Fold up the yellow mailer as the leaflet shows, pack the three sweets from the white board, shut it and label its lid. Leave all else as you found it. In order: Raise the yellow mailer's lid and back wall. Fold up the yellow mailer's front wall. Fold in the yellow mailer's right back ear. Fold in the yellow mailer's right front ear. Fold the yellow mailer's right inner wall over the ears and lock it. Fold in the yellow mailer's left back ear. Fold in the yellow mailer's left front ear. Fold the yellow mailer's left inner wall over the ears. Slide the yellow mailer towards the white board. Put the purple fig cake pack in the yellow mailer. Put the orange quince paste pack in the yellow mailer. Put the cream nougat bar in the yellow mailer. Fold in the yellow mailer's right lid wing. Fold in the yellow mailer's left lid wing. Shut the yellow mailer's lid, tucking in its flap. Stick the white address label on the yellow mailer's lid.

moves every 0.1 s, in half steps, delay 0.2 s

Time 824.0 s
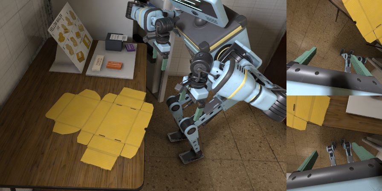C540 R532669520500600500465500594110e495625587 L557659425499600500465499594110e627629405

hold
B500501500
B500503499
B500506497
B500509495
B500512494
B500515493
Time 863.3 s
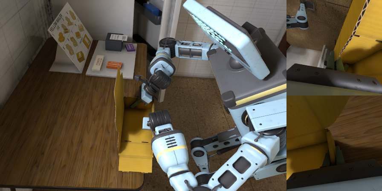C540 R499702469441581500501500600009e545658545 L526696431500582557400499501002e553665329

L492424438507506505500
R500498500499498506496 L484446441509518511500
L467470439510534525500
R499500498 L453484430511550537500
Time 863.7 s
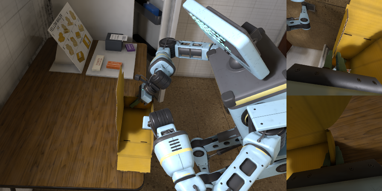C540 R498701470439579501501500600009e545658545 L525685422499581559400496504012e557659323

L444494429513556546500e534524481
L439500433513558548500e524532491
L437506437514558550500
L431510442514556553500
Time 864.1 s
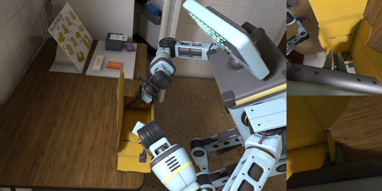C540 R498701469438579501501500600009e545658546 L515682407499575566413467536012e564660317

L428518448515556554500
L422524460516554556500
L415534470516552556500
L418542486514546553500
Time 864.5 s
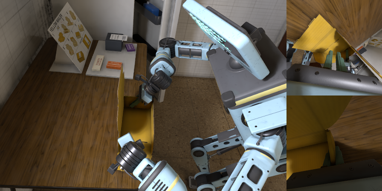C540 R498701469438579501501500600009e545658546 L499684395500568574452435559012e565665318

L431544509512534544500
L452538533509522531500
L476528557505512516500
L498518565502502506500
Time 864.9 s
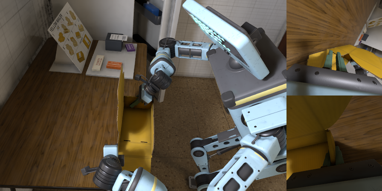C540 R498701469438579501501500600009e545658546 L483692394500559581495419559012e557671328

L514512550502496509500
L530508525498490517500e540512466
L544502501494484528500e566504435
L553498493489480537500
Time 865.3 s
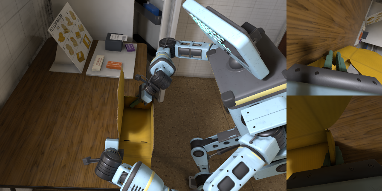C540 R498701469438579501501500600009e545658546 L484696405497557582503418557012e555676334

R501500502500502500500 L552500502479478537500
L547498514469478538500e541464449
L541498526460480534500e507458474
L536496535457482529500e478478505
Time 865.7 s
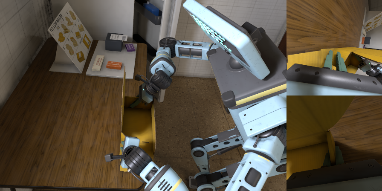C540 R498701469438579499499500600009e545658546 L494696405469562572513428568012e569675320

L526496546455482523500
L512496557450480517500
L495496565448480515500
L473496572456484512500
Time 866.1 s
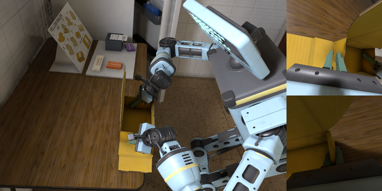C540 R498701470438579500501500600009e545658546 L502696414448573544514456589012e566671320

L466498563468488508500
L477500536484494502500
L498488504496500495500e486486511
L519454482508504484500e497468480
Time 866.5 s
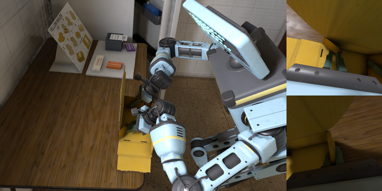C540 R498701470438579501502500600009e545658546 L497695427439577517506483598012e547673344

L536430469511506476500
L546442458510506474500
L555466447509506473500
L569484430508506468500
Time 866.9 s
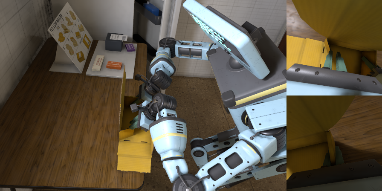C540 R498701469438579501501500600009e545658546 L502685423449583522507478597012e546668342

L578494425508506468500
L577502433506506469500
L572514456506504472500
L570532485503504478500
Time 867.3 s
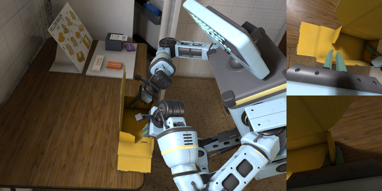C540 R498701469438579501501500600009e545658546 L516682408468590529506471596012e554665328

L565544507501502482500e518512488
L552546515499502486500
L525538506500502490500
L489532493500502490500
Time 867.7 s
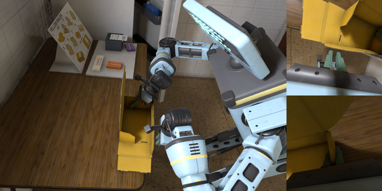C540 R498701469438579501501500600009e545658546 L531689406483594531503469595012e562666321

L458526485498502491500
L438518493497502492500
L432508511493500495500
L435502534490498497500
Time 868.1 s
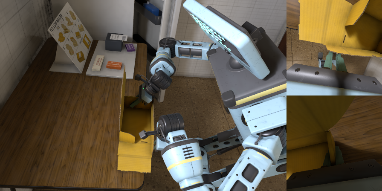C540 R498701469438579501501500600009e545658546 L527696405490595530502470595012e563668322

L449500555488498502500
L472500568488500502500
L497500574488500502500
L526500574490500500500
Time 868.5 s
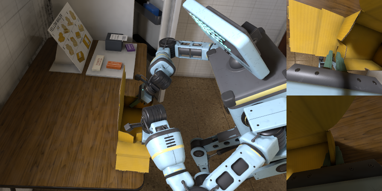C540 R498701470438579502503500600009e545658545 L515696413492597524502477597012e552669333

L537498563493498501500e469488548
L523500533e483484521
L506500508
hold
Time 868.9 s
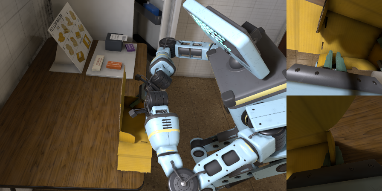C540 R498701470438579501501500600009e545658546 L519696427491598517501483599012e543669347

hold
L492462493500502500538e491466495
L485430484501500502500e486440486
L490434459508494501500e508454453
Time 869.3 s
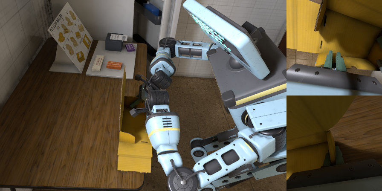C540 R498701469438579501501500600009e545658546 L519696427492598517501483598013e543668348

L507464431517488502500
R499500498 L520482400525482503500
L529490382528478503500
L532500383529478505500
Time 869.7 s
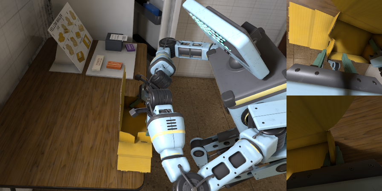C540 R498701470438579501501500600009e545658546 L519684416489596525496475597050e545660338

L529510398528480506500
L528518406528480506500
L528528416529480508500
L528542426530478509500
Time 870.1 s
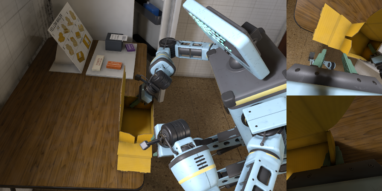C540 R498701469438579501501500600009e545658546 L525685393480588542483454587050e573659311

L527548435531478511500
L522556441530480512500
L519562449530482515500e563434499
L509570463526486513500e526480500
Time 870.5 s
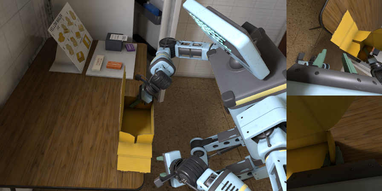C540 R498701469438579501501500600009e545658546 L532693378467575557474435571050e604641298

L495578478517492512500
L489580496512498511500
L484568512509500508500
L479550522505500506500
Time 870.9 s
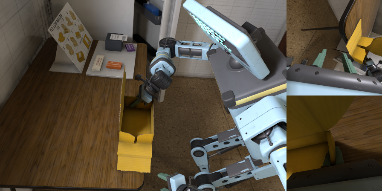C540 R498701469438579501501500600009e545658546 L532709372456562565474422557050e611634298

L474526531504500505500
L467508536501500502500
L466494537
L474474531499500496500
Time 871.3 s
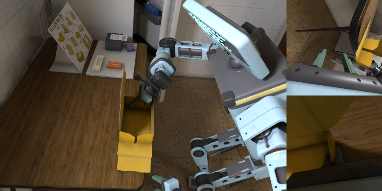C540 R498701469438579501501500600009e545658546 L527718377453557568478418553050e605646298

L485452522499502493500
L488428520494506489500
L486414521484512487500
L478410527473520486500
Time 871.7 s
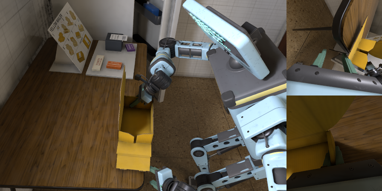C540 R498701470438579501503500600009e545658545 L523711383457559568476420554050e600650299

L469414535466526486500e415522524
L461420544459532490500e377526544
L459426555453536492500
L461436567447536494500
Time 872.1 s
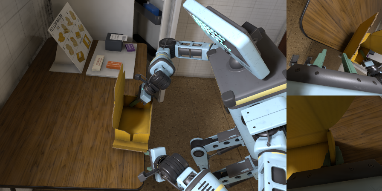C540 R497701471439579505507500600009e545658545 L518693389473576559479435573050e591651301

L466448576448532498500
L472468578454520506500e376468604
L477488574460508514500e407462592
L479508570467500526500
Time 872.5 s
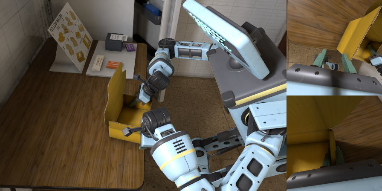C540 R497702471442581508511498599011e544658543 L511680402485593532499467595050e560652318

L482526571472496535500
L481538551476494537500
L477538529477494536500
L473540511485496532500
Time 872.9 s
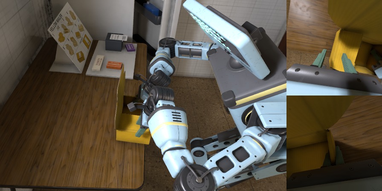C540 R498701470439580502504500600009e545657545 L507682415464593509503492600050e544647335

L470538504494498531500
L465540497500500526500
L462542497499500518500
L462546494
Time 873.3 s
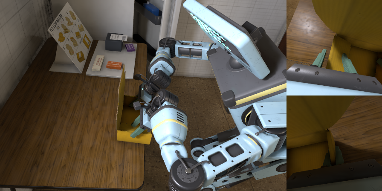C540 R498701470439579502503500600009e545657545 L501690418443582501501500600050e541650342

L468548492498500504500
L481532492
hold
hold
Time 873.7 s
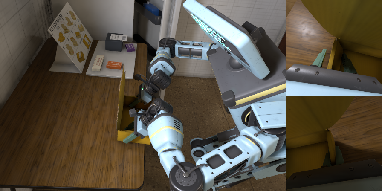C540 R498701470439579502502500600009e545657545 L494698417438578500501500600050e542656342

hold
L499502498499500498460
L499502498500500500460
L499500498500500500460
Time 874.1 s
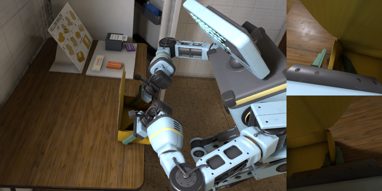C540 R498701469439579501502500600009e545657545 L494699417438578500501500600050e542656341

L499500496500498500473
hold
hold
hold
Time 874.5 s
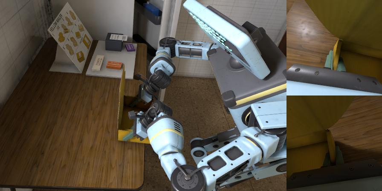C540 R498701470439580501502500600009e545657546 L494699416438578502501498600009e543656340

L499502506497498500497
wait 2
L501512504
L501524504
L500534503
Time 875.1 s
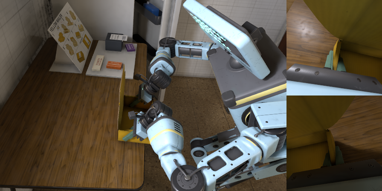C540 R498701470439579501502500600009e545657546 L494699416438578502502499600009e543656340

L500542503
L500544503496496498504
hold
hold
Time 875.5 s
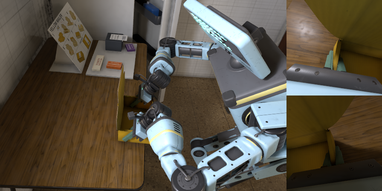C540 R498701470442581502503500600009e545657545 L494700417439579503503498600009e543657340

hold
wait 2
R498506494500496510510 L503540500497494502510
R498516494500496510503 L503542500497494502503
R500526497
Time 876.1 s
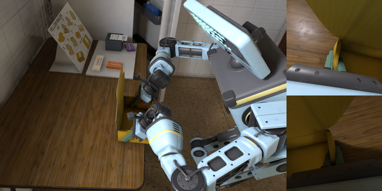C540 R498702470442581502503500600009e545657545 L494700417439579503503498600009e543657340

R502532499 L502536503
R502534499
hold
L501534502496498508500
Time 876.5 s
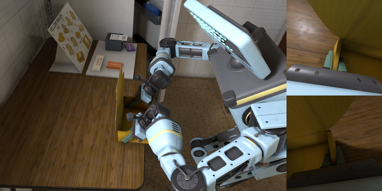C540 R498702470440580501502500600013e545658545 L494701417441581502502498600012e543658341

hold
hold
R500532497499498506540 L500516500496498508494
R502526499499498506540e502506503 L499502498
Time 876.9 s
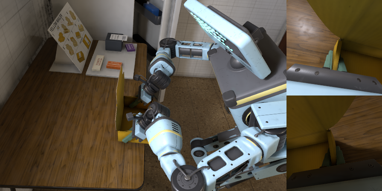C540 R498702470440580501502500600012e545658545 L494702416441581502502499600012e543658341

R508490501501500502540e498486504 L497500500
R516448508502502499540e497468505 L496500498
R520412512499502493540
R526408520499502483535 L496502498
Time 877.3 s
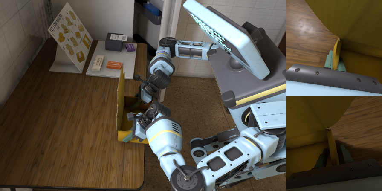C540 R499701470443582501502500600048e545657545 L494701416441581502502499600009e543658340

R535426534500500467500 L482500496
R540448550499498460500 L465500495497498502500
R535472577499496470500 L459498494
R527494599500492487500e560490582 L459496494
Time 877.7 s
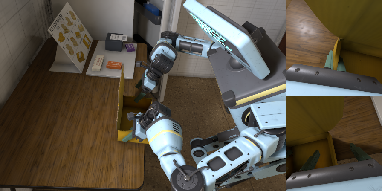C540 R505684474454589501503500600098e545647549 L493701416439579502501499600009e543658340

R524508617500490497500e584496599 L461494495
R521512623502490499500e598500598 L463494496
R521512626500490497500e608500591 L478496497
R521512626500490497500e613496579 L492498499e497492502
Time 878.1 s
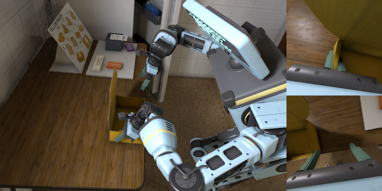C540 R511681494466594499497500600098e557645565 L484700415439579501501499600009e542657342

R521512629502490499500e617492568
R519510628500490500500e616486553
R521514629500488497500e616488543 L502504499498498501496
R519512628500488497500
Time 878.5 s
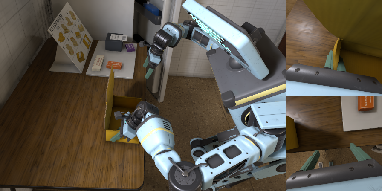C540 R515683521467594497490500599098e581644582 L481699415438579501501500600009e541656342

R519512628502490499500
R521512626502490499500 L500502500
R521510629502490499500
R519510620502490499500
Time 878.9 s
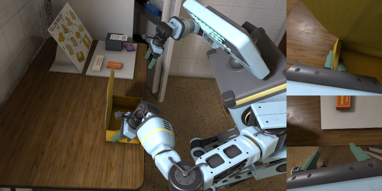C540 R519686549469595494482500598098e604641589 L481699415438579500500500600009e541656342

R513506574500494500500
R504502525
R498500501
hold
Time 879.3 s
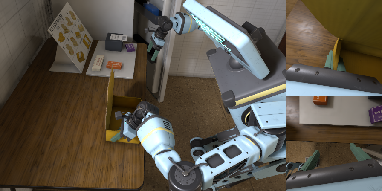C540 R523688572470595492475500597098e616638590 L481699415438579500500500600009e541656343

hold
hold
B501498500
B503494500
B506489501
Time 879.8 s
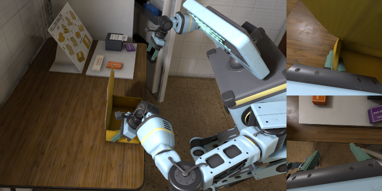C540 R523688572470595492476500597098e616638590 L481699415438579500500500600009e541656343

B509483501
B512477501
L498500501500500500500 B515473501
B517469501
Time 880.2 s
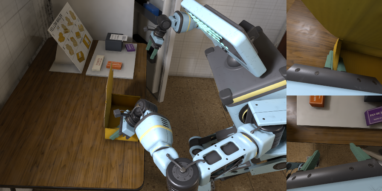C540 R521687576470595492475500597098e614638595 L479699418438579500500500600009e539656347

B519466501
B519464502
B520464502
B519465502
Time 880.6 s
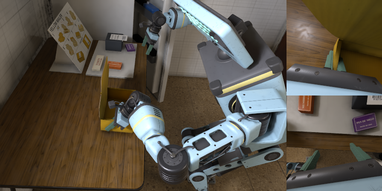C540 R514687589470595492475500597098e607638608 L472699431438579500500500600009e533656359

B518466501
B517468501
B516472501
B513476501
